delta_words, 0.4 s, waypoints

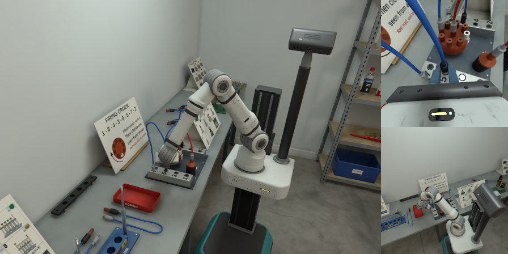R -77 799 1169, -7 68 73, 100 0 10, 17. Base. Camera 1716, 3 45 89, 100 -6 0

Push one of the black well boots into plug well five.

R right 0 close 16 B500500500
